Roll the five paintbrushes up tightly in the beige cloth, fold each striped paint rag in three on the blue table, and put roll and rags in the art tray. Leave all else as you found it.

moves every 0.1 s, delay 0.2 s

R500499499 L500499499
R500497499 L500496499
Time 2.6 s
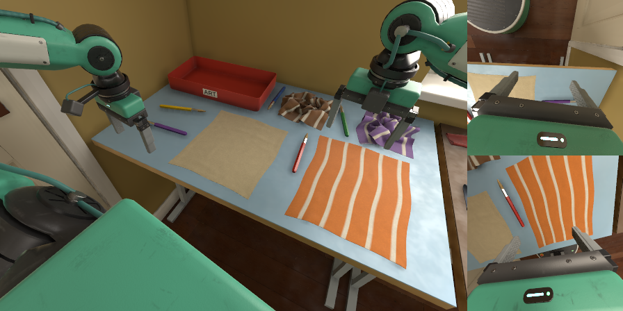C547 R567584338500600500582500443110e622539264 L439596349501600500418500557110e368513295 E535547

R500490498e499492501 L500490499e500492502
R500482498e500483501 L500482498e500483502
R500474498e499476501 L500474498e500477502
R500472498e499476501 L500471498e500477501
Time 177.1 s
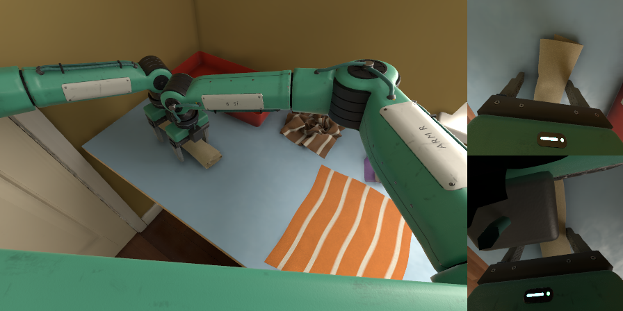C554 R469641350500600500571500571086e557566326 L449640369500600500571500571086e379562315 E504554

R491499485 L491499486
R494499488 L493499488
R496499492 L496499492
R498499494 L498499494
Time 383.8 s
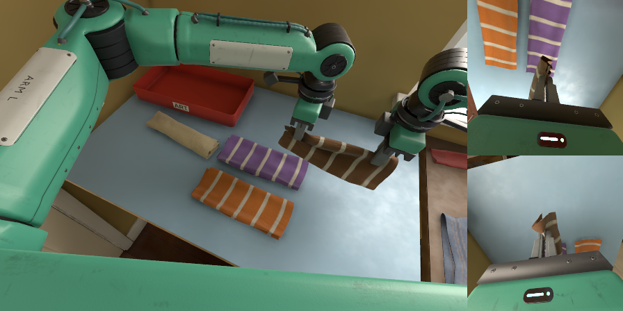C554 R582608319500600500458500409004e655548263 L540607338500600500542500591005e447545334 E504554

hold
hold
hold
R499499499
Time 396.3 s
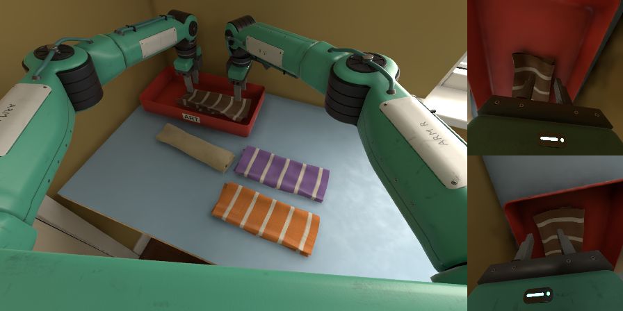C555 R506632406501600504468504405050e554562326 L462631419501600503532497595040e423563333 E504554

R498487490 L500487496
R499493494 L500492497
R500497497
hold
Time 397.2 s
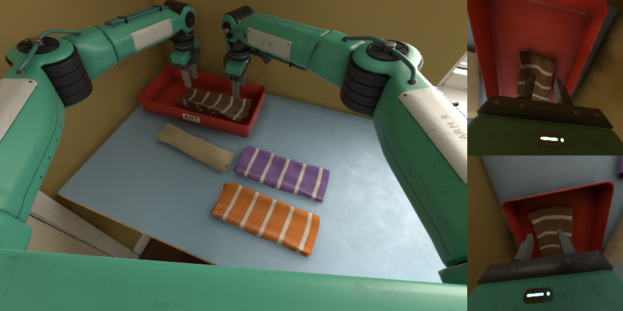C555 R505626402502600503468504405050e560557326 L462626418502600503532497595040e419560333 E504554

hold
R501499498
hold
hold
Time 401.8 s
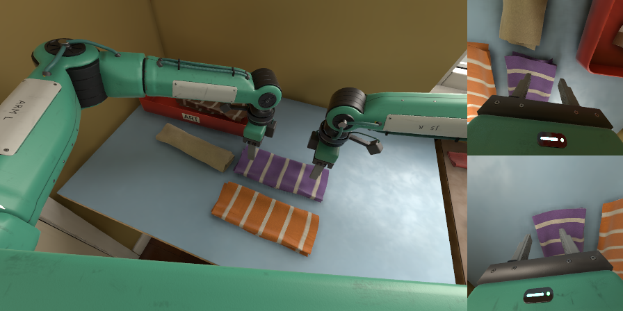C554 R558639333499600497463497407059e637555293 L516637350499600497537503593058e427562335 E504554

R499504499 L500505500
R499503500 L500505499
R499502500
hold
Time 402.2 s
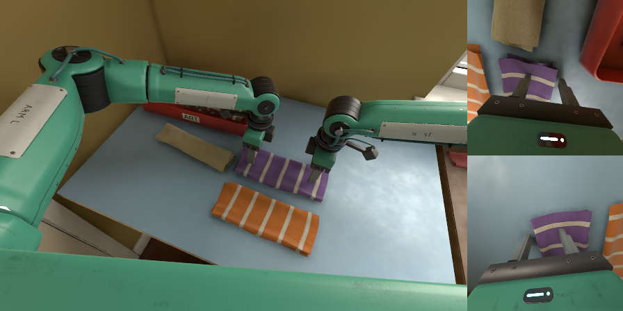C554 R558643332499600498463497407059e637558294 L516642350499600497537503593058e428565334 E504554

hold
R499501499500500500500
R498501499500500500494 L498502498500499500495
R498502498 L498502497
R498502497500500500494 L498502496500500500493
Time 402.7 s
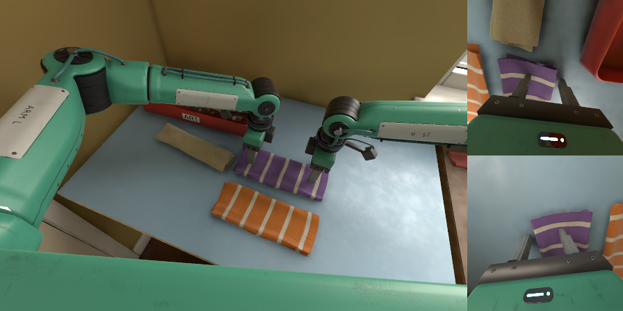C554 R558643333499600497463497407059e636558294 L516642350499600497537503593058e428565335 E504554

R498502496 L498502496
R498502496500500500494 L498503496500500500494
R498502495 L497502496
R499502496500500500494 L497502496500500500494
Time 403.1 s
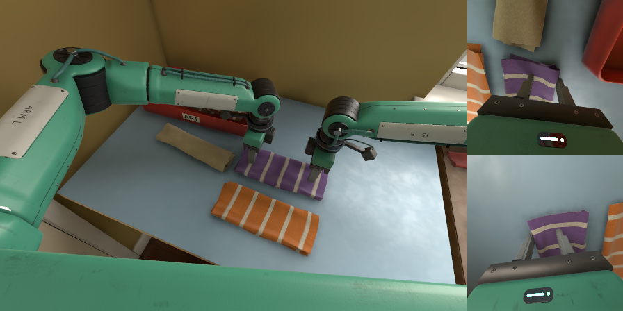C554 R558643332499600496463496407047e636558294 L516642349498600497537504593047e428565335 E504554

R498502495 L497503495
R498502496500500500494 L498503496499500500495
R498502495499500500500 L498503496
R499502496499500500495 L497503496499500500494
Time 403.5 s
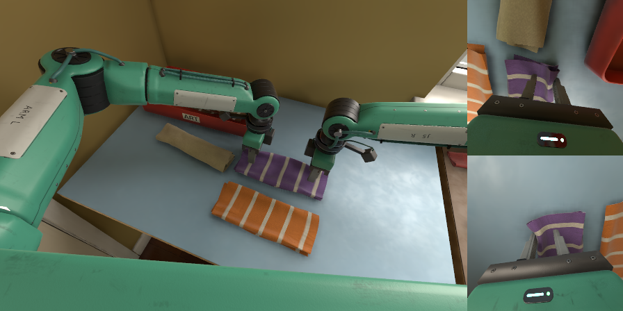C554 R557643331499600496463496407035e637558294 L515642348498600496537504593035e427565334 E504554

R499502496499500501500 L497502495
R499502496499500501495 L497503496499500501494
R498502495 L497503496
R498502495498500500494 L497503496498500501494
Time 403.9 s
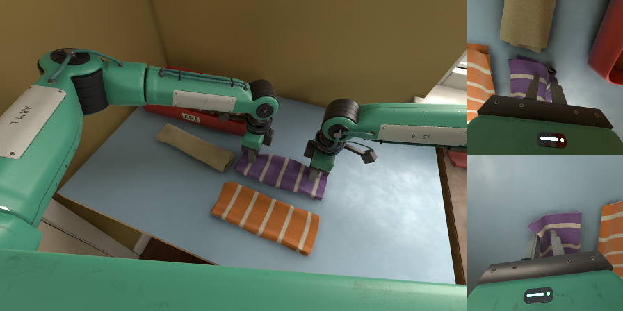C554 R557643329497600495463494407019e637559294 L515642346498600495537506593020e427565334 E504554

R499502495 L497503495
R499502496498500500496 L497503496498500501495
R499502495 L497502495
R498502495500500500497 L497503495500500500497e499499500
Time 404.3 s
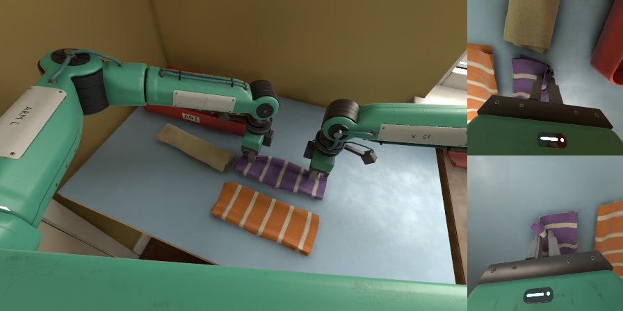C554 R556643328497600493463492407013e637559294 L514642345497600493537508593014e426565334 E504554

R498502495 L496502495
R499502495 L496503496500500500497
R499502497499500500497
R500502498
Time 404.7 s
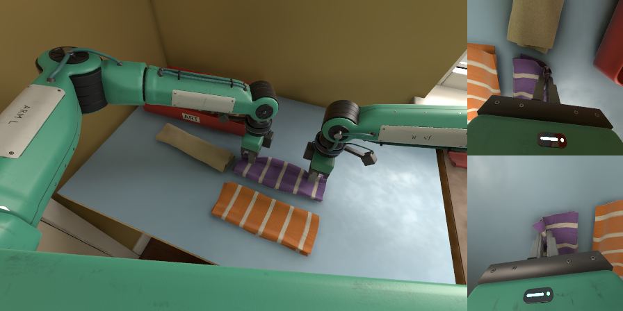C554 R556643327497600493463492407008e637559294 L514642344497600492537508593006e426564334 E504554

hold
hold
hold
R499498498501500499500 L498499498
R499493497 L498495497
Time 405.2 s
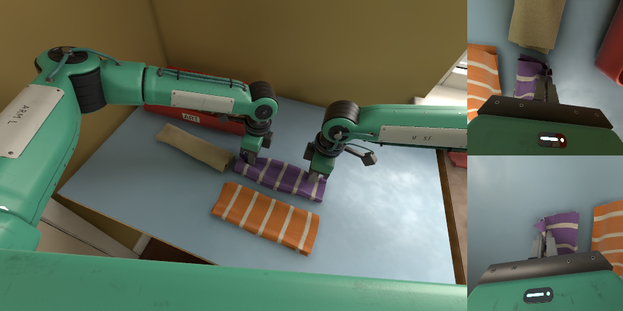C554 R556643327497600492463491407006e637559294 L514642344497600492537508593004e426565334 E504554

R499489497501500499500 L498490497501500500500
R499486498 L498486497502500499500
R499483498502500499500 L498483497502500499500
R498482498 L498482497
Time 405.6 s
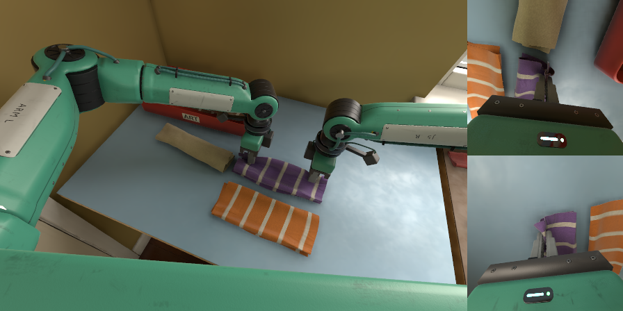C554 R556640326498600493463493407006e637558293 L513639343497600493537508593003e425563334 E504554

R498482497502500499500 L499481497501500500500
R498482497 L499481497502500500500
R498482497e500488500 L498482497
R499482497501500500500e500489499 L498483497
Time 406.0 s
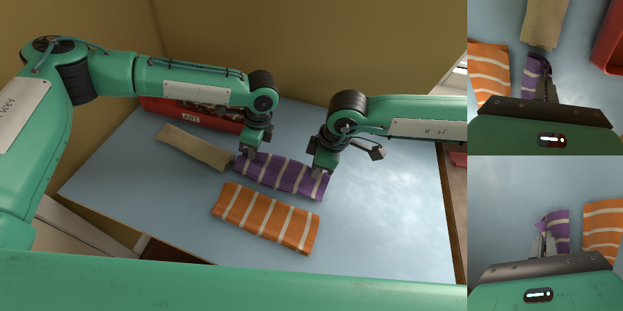C554 R555633325499600495463495407006e638555292 L513632342498600495537505593003e423560334 E504554

R499483497 L498484497
R499485497 L498485497501500499500
R498487497 L498486498
R498489498 L498489498
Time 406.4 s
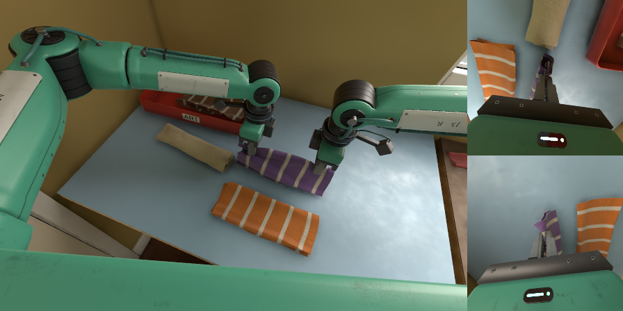C554 R555626324498600496463496407006e639550291 L513625341499600496537504593003e422555334 E504554

L499493498
R500497499 Le501495500
hold
hold
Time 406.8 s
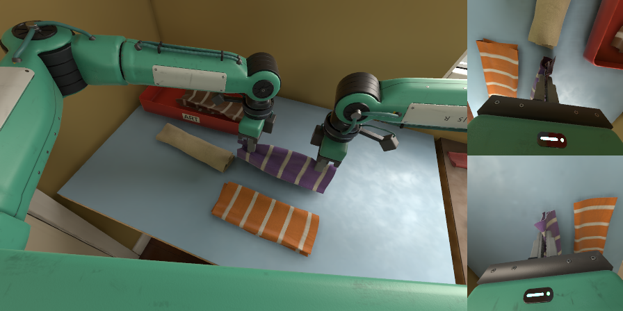C554 R555623324498600496463496407006e639549291 L512622340499600497537504593003e421554334 E504554

hold
hold
R499500499
hold
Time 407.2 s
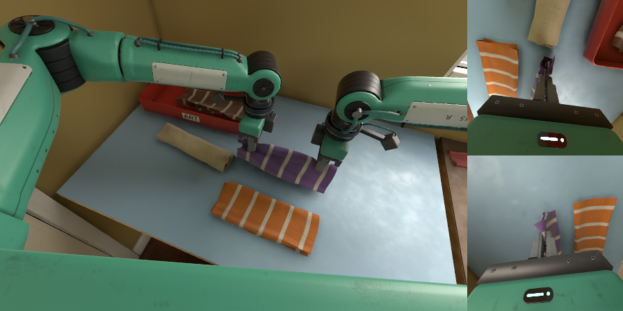C554 R555622324498600496463496407006e639549291 L512621340499600497537503593003e421552334 E504554

hold
R499499499501500499500
hold
hold
hold
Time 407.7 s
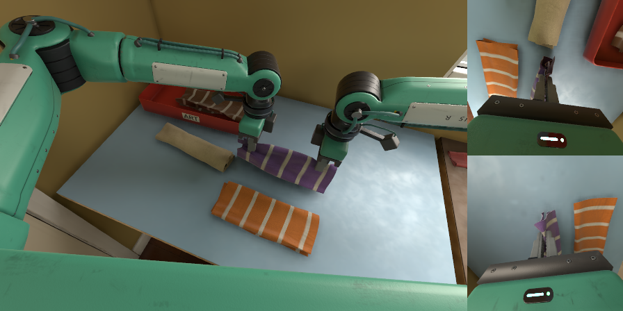C554 R555623324499600497463496407006e639549291 L512621340499600497537503593003e421552334 E504554

R492493504 L492494504
R485487509 L485488509
R480484512500500500500 L480484512
R479485513 L478485513
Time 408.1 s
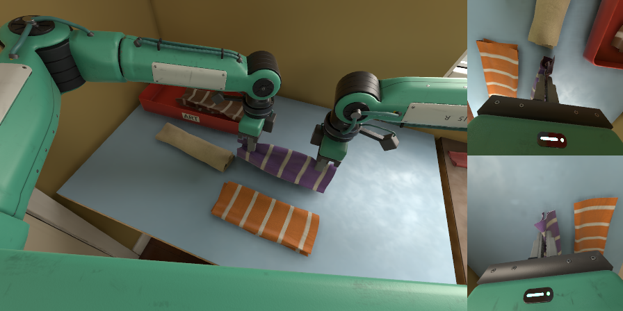C554 R554622325499600497463497407006e638549292 L511621341499600497537504593003e420552334 E504554

R478486514e480491519 L478486513500499500500
R477489514 L477488514
R475492516500499500500 L475492515
R474495516 L474495516
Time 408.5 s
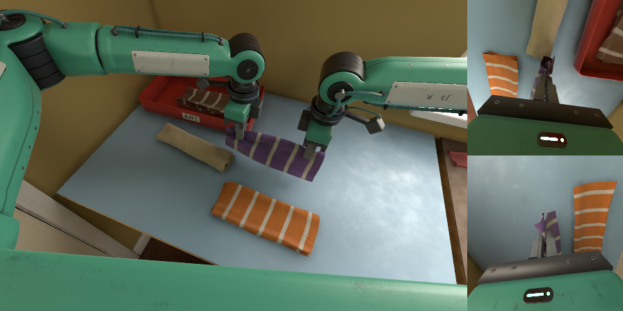C554 R546616330499600497463496407006e631546299 L503615346499600497537504593003e413549332 E504554

R473496518 L473496517
R472496518 L471497518500499501500
R471497518500499500500 L470497518e482497493
R470497519 L470497519
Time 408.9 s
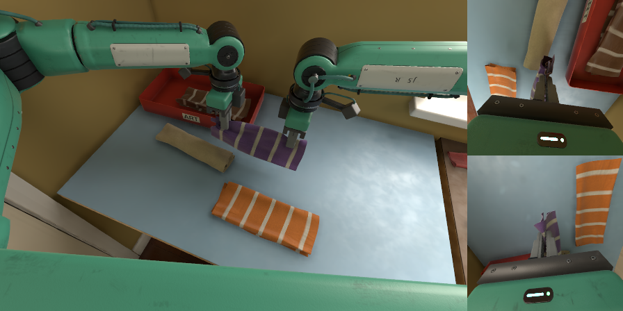C554 R535614337499600496464496407006e621545307 L493613353499600496536504593003e404549329 E504554

R470498520499499501500 L470497519499499501500
R470498520 L470498519
R471498520e468499515 L471499519
R471498519499500501500 L470499519499499500500
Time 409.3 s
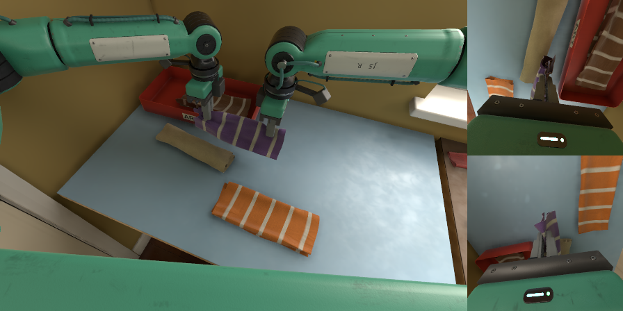C554 R523613346499600495465495406006e609545315 L480612362498600495535505594003e397548326 E504554

R471498519499499501500 L470499518499499501500
R471500519499499501500 L471500519499500501500
R471502519 L471502519499500501500e494501497
R471504519499500501500 L471503519498499501500e496501498
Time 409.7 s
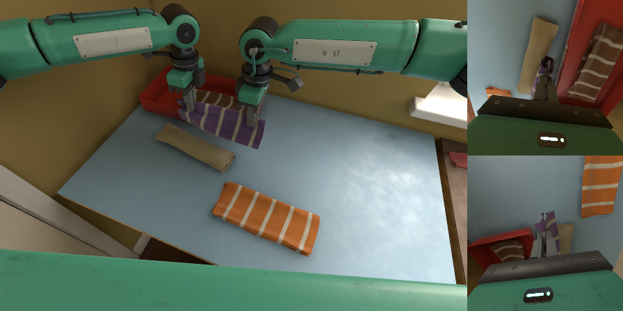C554 R511613354498600493466493406006e596545321 L468612370498600494534507594003e391549323 E504554

R473505519499500501500 L473504518e499502500
R477505518498499501500 L477506517498500501500
R483507516498500501500 L482507515498500502500
R488509514498500502500 L488509514497500502500
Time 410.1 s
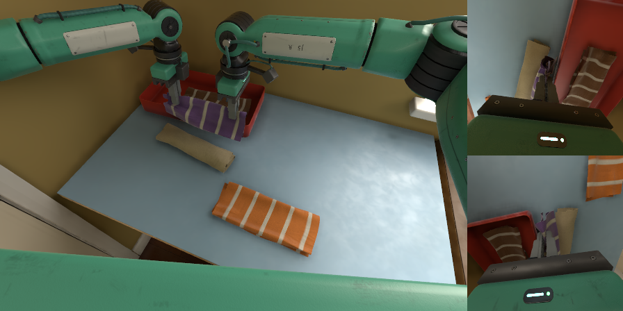C554 R499615363497600491466490406006e582548325 L456613378497600491533510594003e388549321 E504554

R493514514497500502500 L493513514497500502500
R497516514496500502500 L497516514496500502500
R500514513496500502500 L501513513496500502500
R503508511 L504507510
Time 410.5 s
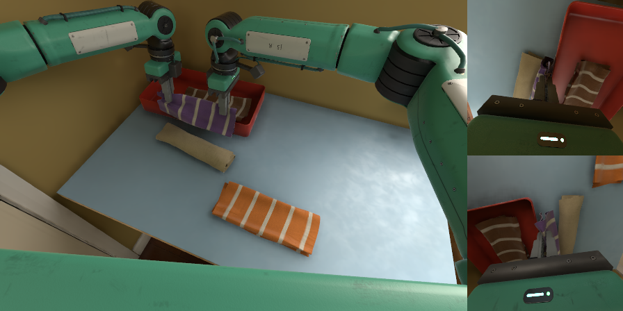C554 R493619370495599487467486407006e573552326 L450618385495599487533514593003e391552323 E504554

R506504510498500501500 L506503510499500501500
R506503510 L506503510499500501500
R506504511499500501500 L506505511
R506506512 L505505512
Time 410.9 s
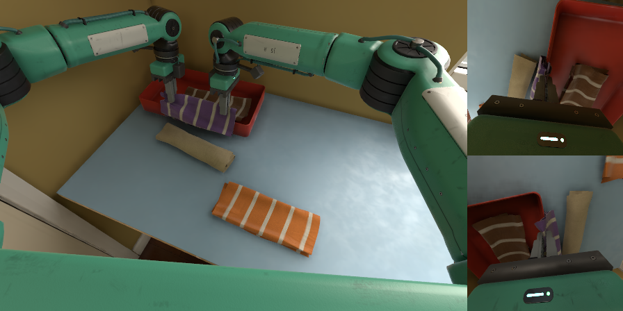C555 R493624375493598482467480408006e569557326 L451622390493598482533519593003e397554326 E504554

R506506513 L506505513
R506506513 L506505513
R507506513 L507507513e525506509
R507507513501500500500 L507507513e525504507
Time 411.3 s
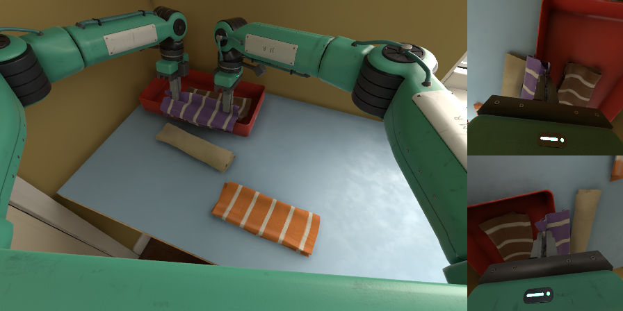C555 R496627381492598480467479408006e565559326 L453625396493598481533520592003e406557330 E504554

R507507513502500499500 L507507513502500500500
R507507513503500499500 L506507513503500499500
R506508512504500499500 L506508513503500499500
R506507513505500498500 L506507513504500499500
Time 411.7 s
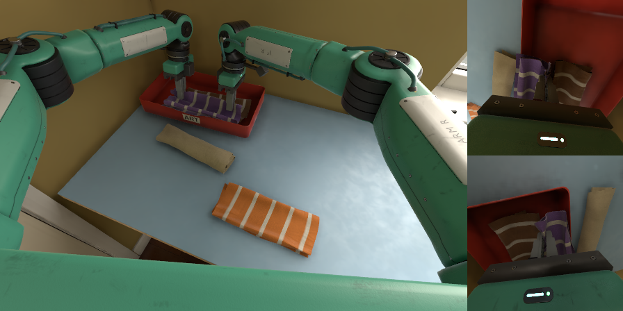C555 R498632387493598482467481408006e561562326 L455630402493598482533519593003e413560332 E504554

R506507513505500498500 L507507512505500498500
R506506512505500498500 L506507512506500498500
R506507512506500498500 L505507512506500498500
R506507511506500498500 L505507511506500498500
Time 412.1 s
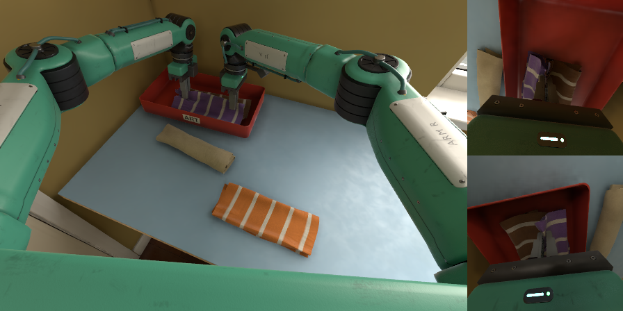C555 R500635392495599487467486407006e559563326 L458633407495599487533514593003e417562332 E504554

R505507510505500498500 L505508509505500498500
R505507509505500498500 L505508509505500498500
R504508507505500498500 L505508508505500498500
R505507506505500499500 L504507506504500498500
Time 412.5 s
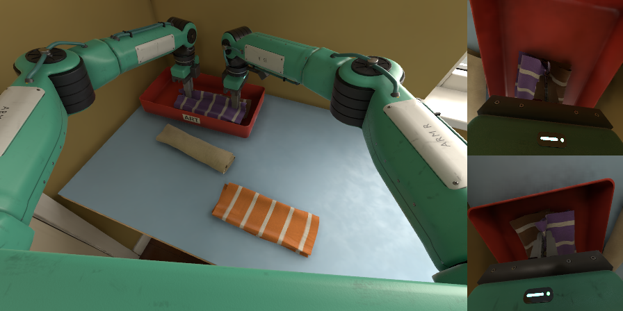C555 R502638397498600494467494406006e557564326 L459636412498600495534506594003e419565333 E504554

R503504503 L502503503503500499500
hold
L500499499
hold
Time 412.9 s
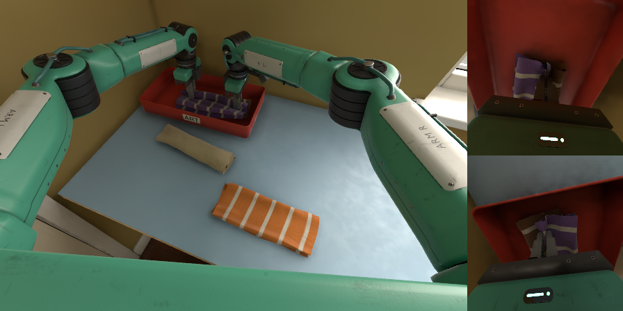C555 R504641400500600500467500406006e557566326 L461640415500600500534500594003e420567332 E504554

R501499499
hold
L501499498
L502499498
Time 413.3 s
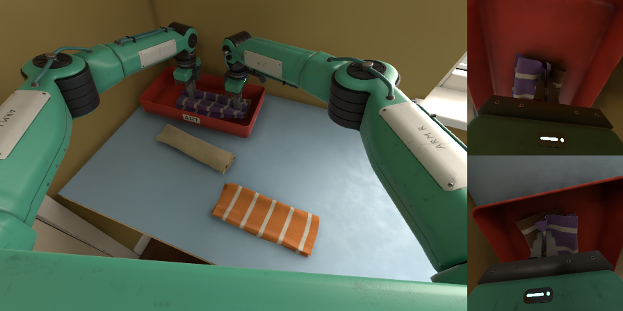C555 R504641401500600500467500406006e556566326 L461640415500600500534500594003e420567333 E504554

hold
hold
hold
R501500500 L501500500
R502501501 L502500501
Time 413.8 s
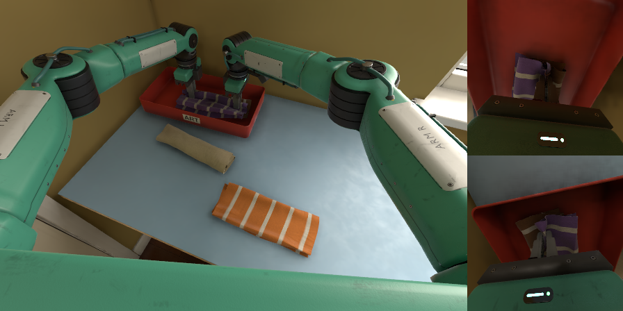C555 R504641401500600500467500406006e556566326 L461640415500600500534500594003e420567333 E504554

R502502502 L502501502
R502502502 L503501502
R502501502 L502502502
R502500502 L502501502
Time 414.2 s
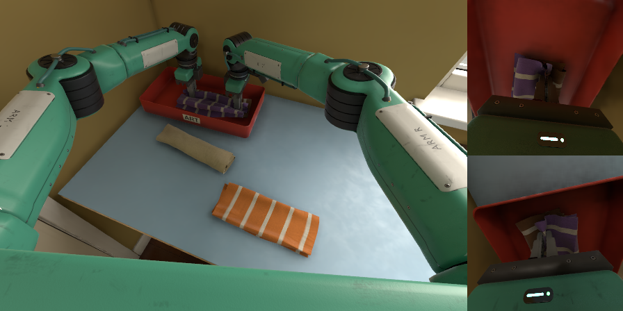C555 R504642402500600500467500406006e555566326 L461640416500600500534500594003e422567333 E504554

hold
R501500499
hold
hold
